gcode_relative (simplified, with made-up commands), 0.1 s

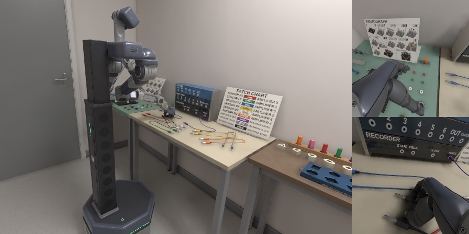R 493 59 -6, 18 37 -91, 91 -42 1, 1, tips 18 35 104, 19 59 106, 7 43 71, -10 40 63, -21 39 57. L 422 435 251, 10 -42 -90, -81 -57 17, 96, tips 15 12 123, 21 -106 124, 4 -106 125, -13 -107 122, -28 -104 102. Base. Camera -505 -1116 496, 64 70 -30, 75 -66 6

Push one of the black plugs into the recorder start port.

T1 G91 G1 X0.0 Y0.0 Z0.0 A0.0 B0.0 C0.0 S0.0
T1 M100 (thumb) 1.0 7.1 -4.3
T1 M100 (index) 1.2 -6.8 -4.2
T1 M100 (middle) 0.0 0.0 -1.4
T1 M100 (ring) 0.0 -0.1 -1.4
T1 M100 (little) -0.4 0.1 -1.4
T2 G91 G1 X0.3 Y0.1 Z-0.2
